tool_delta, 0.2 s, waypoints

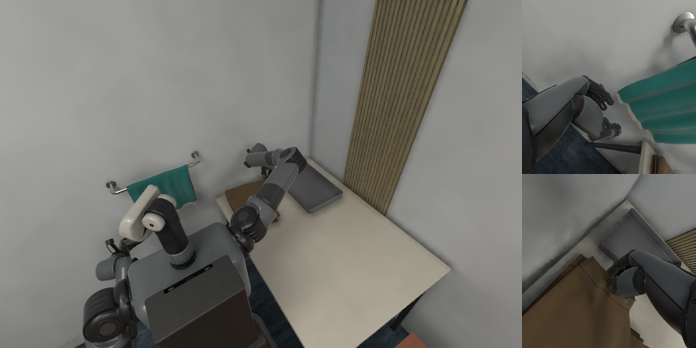R -50 933 1056, -29 94 -20, 78 35 52, 0, tips 18 59 117, 26 70 124, 6 69 124, -14 68 121. L -599 872 665, 52 24 82, 81 -44 -39, 40, tips 17 -19 124, 26 -75 125, 6 -75 125, -15 -76 121. Base. Camera 1034, -5 64 76, 100 8 0

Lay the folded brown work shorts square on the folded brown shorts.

R501507506501500500500t504518488i499485495m500491497r500500500 L500500500500500500501t500500500i500500500m500500500r500500500 B500500500
